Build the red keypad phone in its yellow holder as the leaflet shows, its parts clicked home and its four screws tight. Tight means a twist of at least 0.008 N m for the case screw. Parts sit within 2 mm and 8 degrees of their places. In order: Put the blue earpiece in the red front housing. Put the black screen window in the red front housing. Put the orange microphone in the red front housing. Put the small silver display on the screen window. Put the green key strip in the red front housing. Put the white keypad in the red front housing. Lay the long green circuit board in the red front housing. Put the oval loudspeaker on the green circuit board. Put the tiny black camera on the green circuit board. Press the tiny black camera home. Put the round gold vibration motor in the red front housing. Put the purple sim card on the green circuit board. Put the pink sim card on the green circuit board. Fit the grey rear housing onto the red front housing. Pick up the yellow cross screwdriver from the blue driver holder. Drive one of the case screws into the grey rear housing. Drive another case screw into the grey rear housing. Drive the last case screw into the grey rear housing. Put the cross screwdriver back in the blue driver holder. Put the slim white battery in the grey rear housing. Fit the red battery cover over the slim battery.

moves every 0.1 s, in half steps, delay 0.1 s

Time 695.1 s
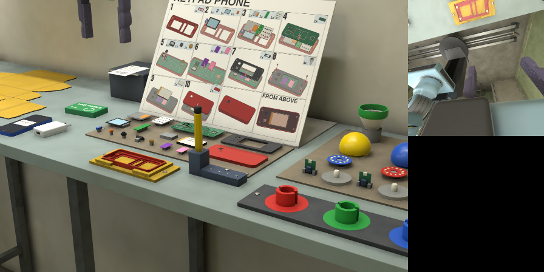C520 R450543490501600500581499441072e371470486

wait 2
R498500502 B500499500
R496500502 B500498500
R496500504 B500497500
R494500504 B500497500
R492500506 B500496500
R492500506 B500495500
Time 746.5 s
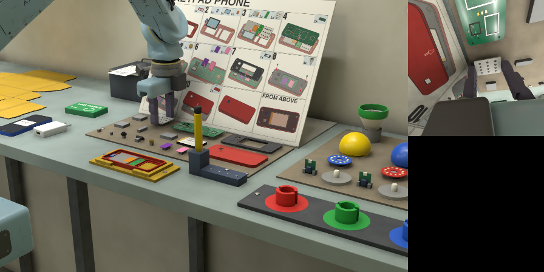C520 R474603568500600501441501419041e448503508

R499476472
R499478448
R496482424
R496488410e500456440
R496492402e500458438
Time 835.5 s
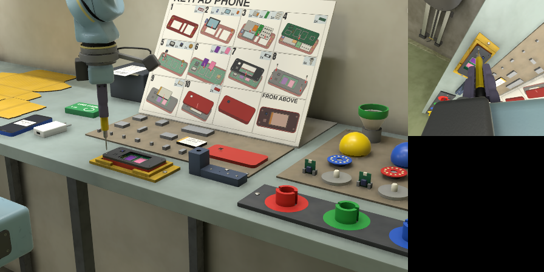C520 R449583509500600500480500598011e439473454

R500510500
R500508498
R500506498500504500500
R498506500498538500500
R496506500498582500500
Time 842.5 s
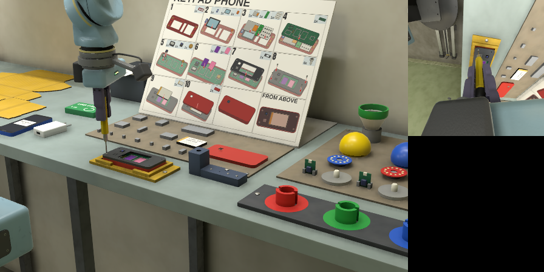C520 R448584509500600500546501589011e431469463

R496506504500618498500
R498506506498618498500
R500506506498618498500
R500506506500620498500
R502506506500620498500e487500522
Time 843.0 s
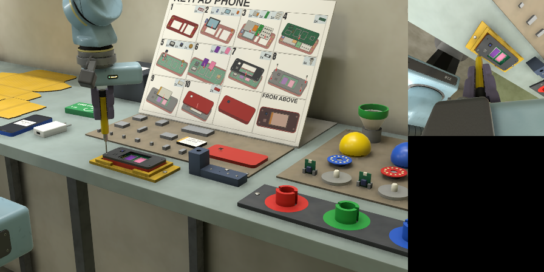C520 R448584510500600500599500511011e425467468

R504506508498620500500
R506506506500620500500
R506506506500620498500
R506506504500620498500
R508506504500620498500
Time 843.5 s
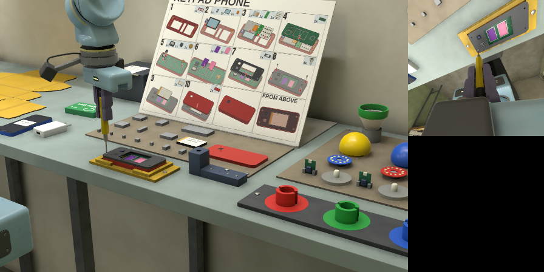C520 R448584512500600500554500416011e420467474

R508506502500620498500
R508506500500620498500
R508506498500618498500
R506506496500620498500
R506506496500618498500
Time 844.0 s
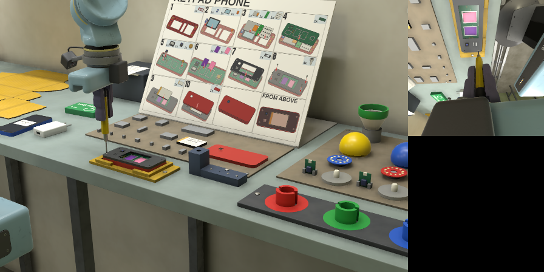C520 R450584512500600500448500414011e416467480

R504506496500620498500e488502516
R504506494500618498500
R502506494500618498500
R500504494500614498500
R500496496500570498500
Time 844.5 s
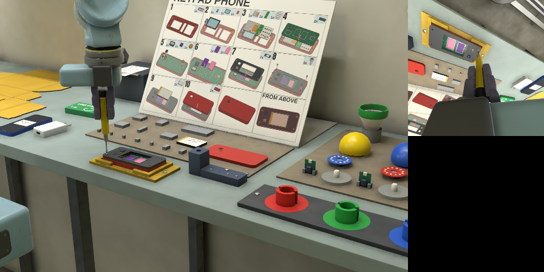C520 R451584510499600500400499507011e411467484

R500488500500518498500
R500488502500458500500
R500496504500412502500
R502500506502392502500
R500500508502386502500
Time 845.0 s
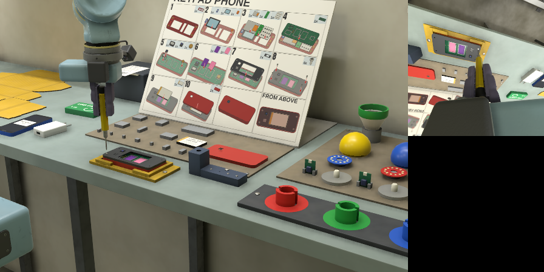C520 R451583510500600500400500494011e411466482

R498500506500386500500
R496500506500388500500
R494500504500388502500
R496500502500388502500
R494500502502386500500e519500477
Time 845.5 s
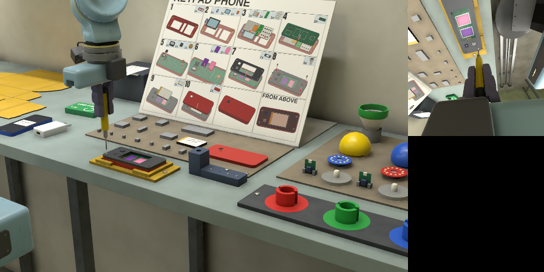C520 R450582512500600499458499409011e415466478

R494500502502388500500
R494500498500388502500
R494500498500388502500
R494500496502386500500
R494500496502386500500
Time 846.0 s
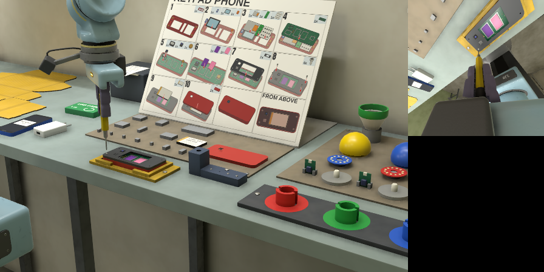C520 R449582512500600500550500413011e418466474

R496500494500384500500
R498500494500388500500
R500500494500386502500
R500500494500386502500
R502500494502386502500
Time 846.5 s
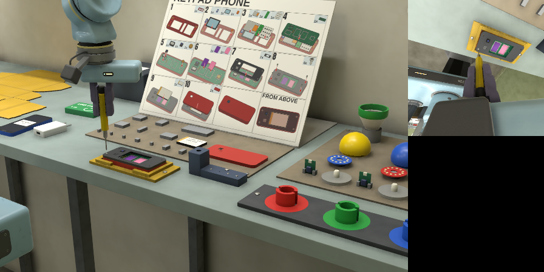C520 R448582511500600500600500502011e422466469

R502500494502388502500
R504500494500388500500e527508473
R504500496500388500500
R506500496502386502500
R506500498502390502500
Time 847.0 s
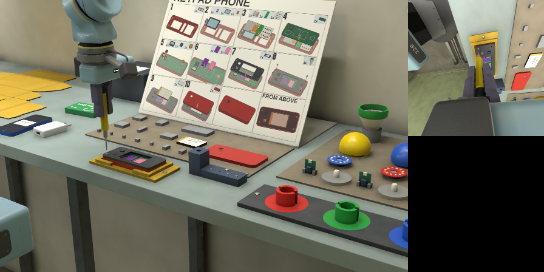C520 R448582509500600500547500588011e428468462

R504500500500418500500
R502500500500448500500
R502500500500472502500
R502500500500488502500
hold
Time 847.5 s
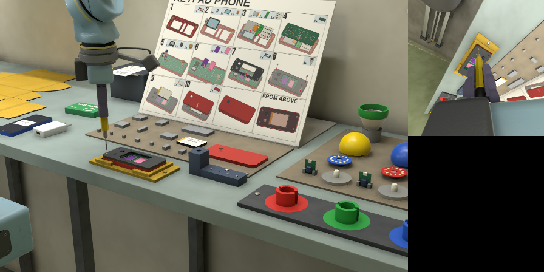C520 R449582509500600500481500598011e434470458

hold
hold
R500504500500500498500
R500510500
R500512500
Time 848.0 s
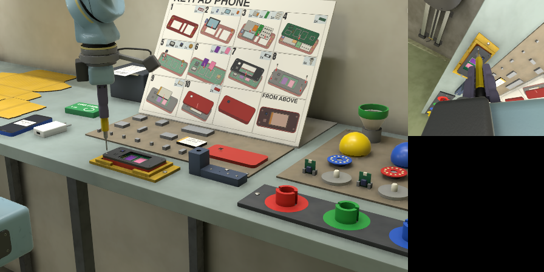C520 R449583509500600500479500598011e434470458

R500510498
hold
R500506500500508500500
R498508500498548500500
R496510500498590500500
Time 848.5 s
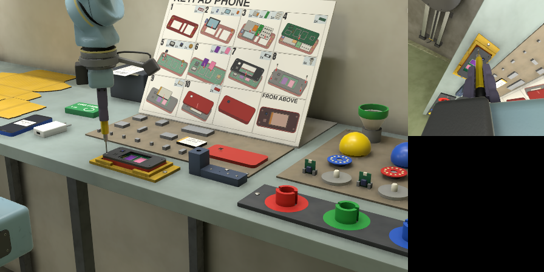C520 R449584509500600500486500599011e435470459

R496512500500610498500
R496512502500618498500
R496512504498618500500
R496512504498618500500
R498512504498618498500
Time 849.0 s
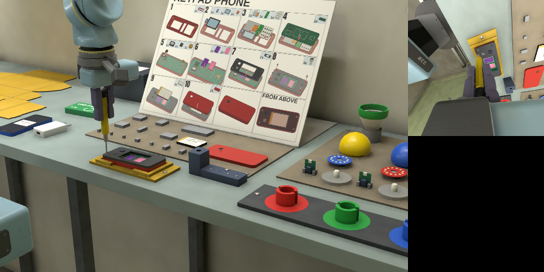C520 R448584510499600500578500563011e428468466

R498512506498620498500
R500512506498618498500
R502512506500618500500
R504512506500620500500
R504512506500622500500
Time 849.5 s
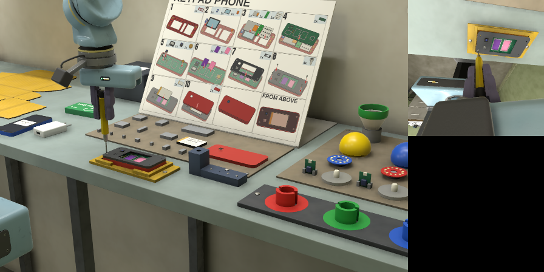C520 R448584511500600500591500459011e421466472

R506512506498620498500
R506512504500620498500
R508512502500618500500
R508512502500620500500
R508512500500618498500e495506522
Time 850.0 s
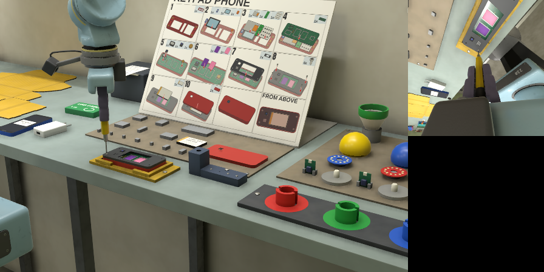C520 R450584512499600500493500400011e416467480

R506512498500618498500
R506512496500620498500
R506512496500620498500
R504512496500620498500
R504510494500614498500
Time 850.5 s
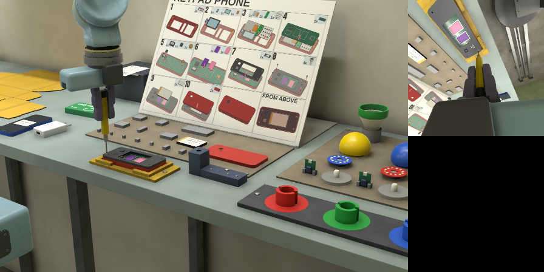C520 R451584511500600500408500461011e412467485

R502500496500574498500
R502490498500528498500
R500488500
R500492500500502500500
hold
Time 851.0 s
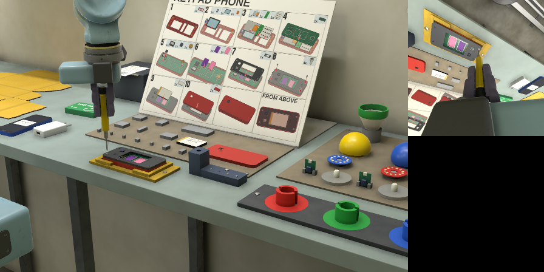C520 R451583510500600500400500493011e409466485

hold
R504492498500496500500
R512484496500486500500
R534482487500466500500
R553486479500446502500
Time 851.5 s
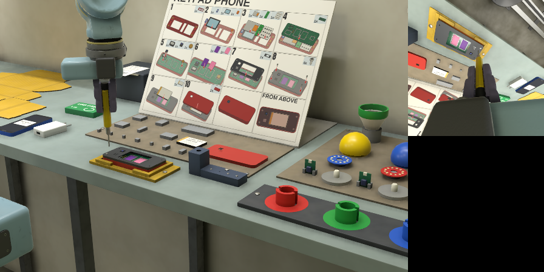C520 R453580510500600500401500485011e408466484

R569492472502430502500
R575494470502420500500
R573494470500416500500
R573496470500414500500
R571498470500414500500
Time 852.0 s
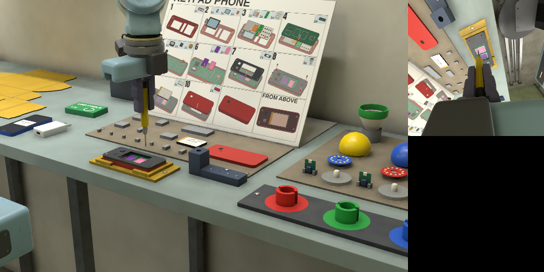C520 R472578502500600500434500425011e419467479

R569500472500410500500
R567500474500408500500
R563500474502408500500
R563502474502404500500e551518463
R563506474500402500500
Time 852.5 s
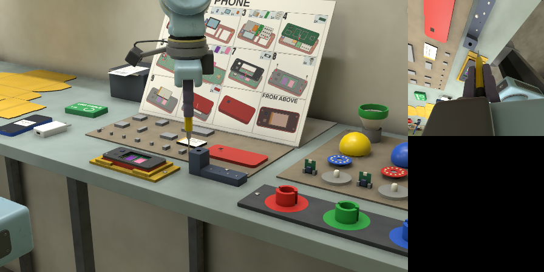C520 R492578493500600500522500403011e436473470

R559508476500402500500
R551512479502410500500
R536518485502434500500
R520524493500460500500
R508520498500482500500
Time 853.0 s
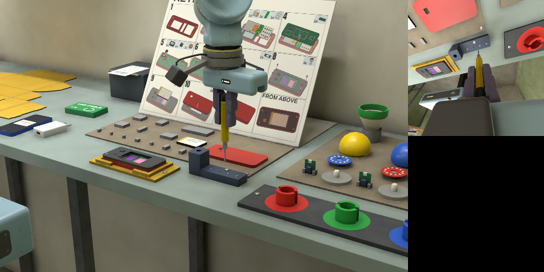C520 R503581489500600500578500438011e445477464

R502512500
R500506500
R500504500500500500500
hold
hold
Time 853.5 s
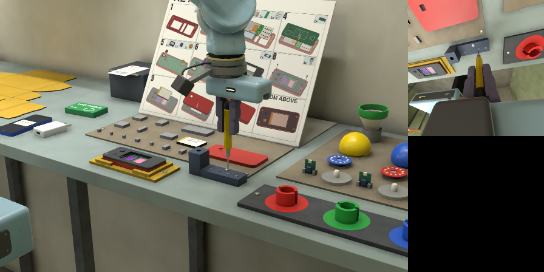C520 R504584488500600500581500441011e448479464

hold
R500504500
R500508500
R500510500
R500508500
R500506500
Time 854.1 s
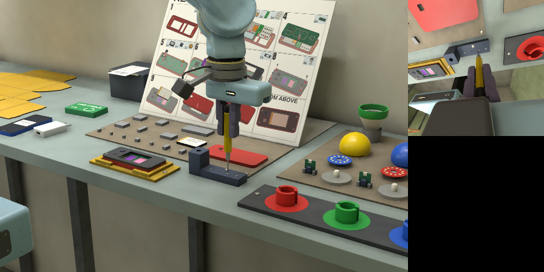C520 R504585488500600500581500441011e448480464

R500504500
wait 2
R500488500
R496472500500494500500
R482462502500468500500
R464464507500438500500
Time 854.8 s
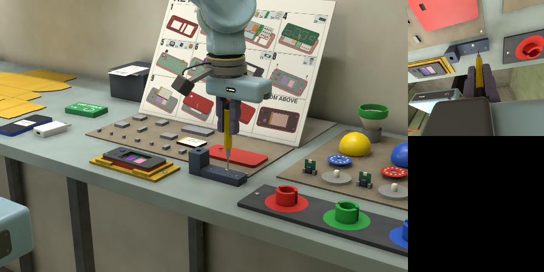C520 R504583488500600500582500442011e447479463

R452476509502414502500
R448484511502400502500
R450490511502394500500
R450494513500390500500
R456498515500392500500
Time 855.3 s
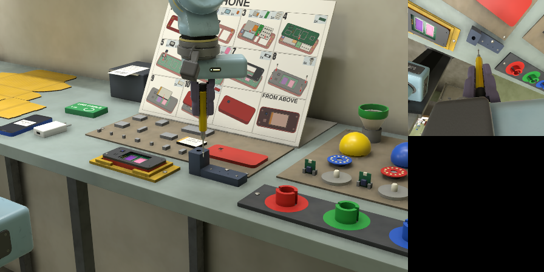C520 R492576491500600500598500519011e439473458

R460500517502394502500
R462500517502392502500
R464502519500394502500e503502480
R469506521500398500500
R476510519502412502500
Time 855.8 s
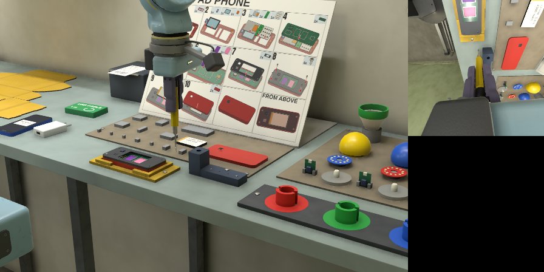C520 R480576496500600499527501596011e438472452

R482512516502430502500
R488516512500454500500
R494514506500476500500
R498512502
hold
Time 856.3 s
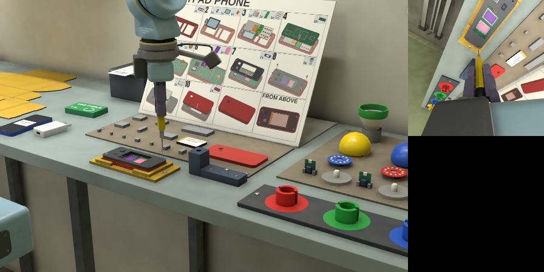C520 R476580500500600500480500598011e441474451

R500502500
hold
hold
R498504500
R496506502
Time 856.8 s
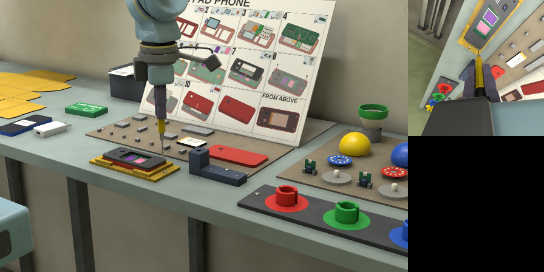C520 R476581500500600500480500598011e441474451

R498508502
R500508500
R500506500
hold
hold
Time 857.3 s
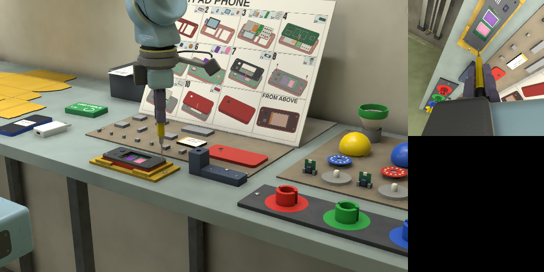C520 R476582500500600500480500598011e442475452

hold
R500504500
R500508502
R500510502
R500508500
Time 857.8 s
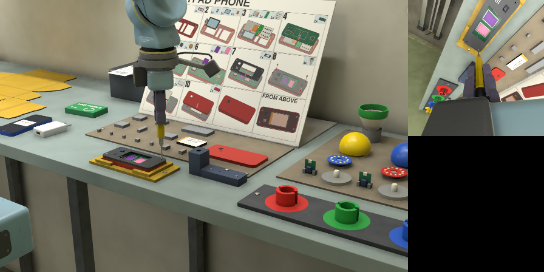C520 R476583500500600500480500598011e443475452

hold
R500506500500508500500
R496506500500546500500
R494506500500588500500
R494506500498610498500
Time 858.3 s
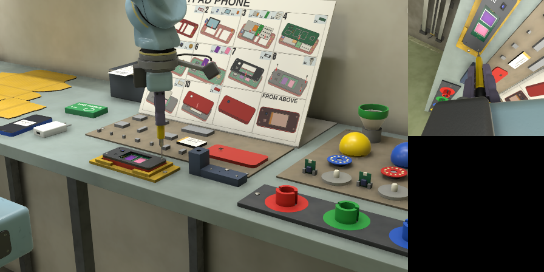C520 R476584500500600500502500600011e441474455

R494506502498620500500
R494506504498618500500
R494506504498620500500
R496506506498618498500
R498506506500620500500
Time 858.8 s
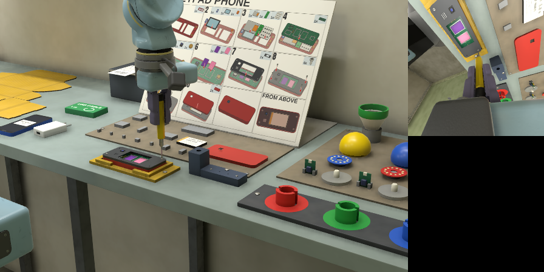C520 R474584501500600500584500554011e436472462

R500506506500620500500
R500506508498618500500
R502506508498620500500
R504506506500620500500
R504506504500620500500
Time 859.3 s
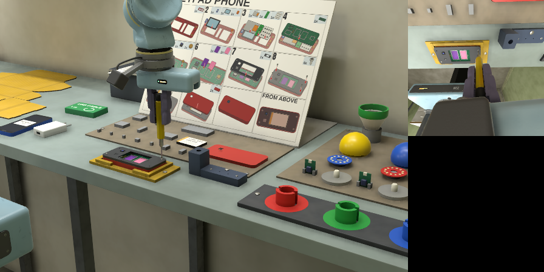C520 R474584503500600500586499449011e431471471

R506506504500618500500
R506506504500616500500
R506506502500618500500
R506506500500620500500
R506506500500618500500
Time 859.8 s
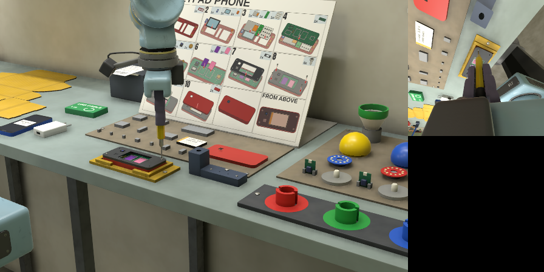C520 R476584503500600500492500400011e428471480

R506506498500618500500
R504506496500618500500e493508526
R504506496500620500500
R502506494500622500500
R500506496500618498500
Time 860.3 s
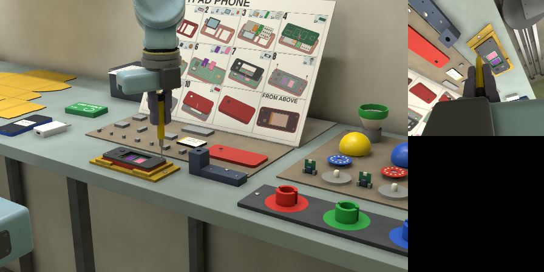C520 R477584502500600500407500462011e424473487

R500504496500614498500
R500498498500574500500
R502490500500524500500
R502488502502464500500
R502494504502414500500
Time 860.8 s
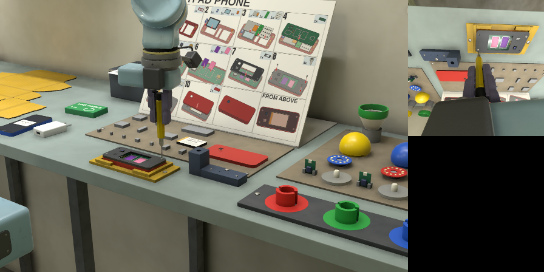C520 R477583501500600500407500536011e420474494

R500500506500390500500
R498500506500386500500
R498500506500386500500
R498500504500386502500
R496500504500388502500
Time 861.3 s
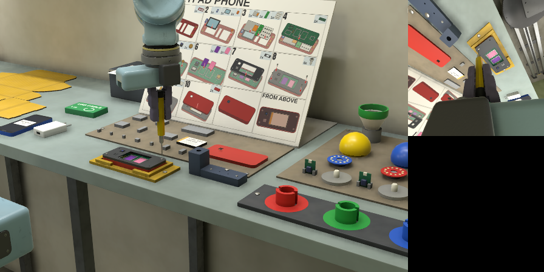C520 R477582502500600500417500445011e424472486

R494500504502388502500
R492500502502388500500
R494500500500388500500
R494500500500388500500
R494500500502386500500
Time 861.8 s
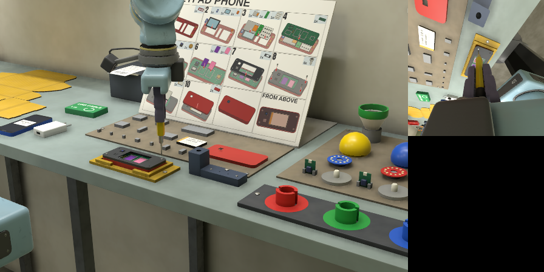C520 R476582503500600500507500400011e427471478

R494500496502386500500
R496500494500386500500
R496500494500386502500
R496500494500388502500e519500466
R498500494502386500500
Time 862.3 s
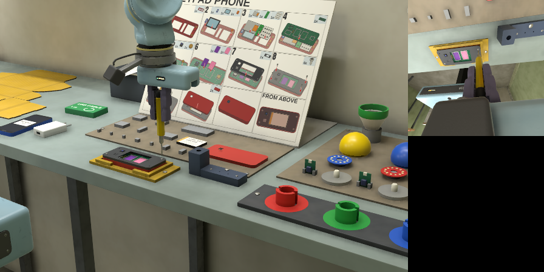C520 R474582503500600500591500458011e430470471

R500500494502388500500
R502500494500388502500
R504500494500386502500
R504500496502386502500
R504500496502384500500
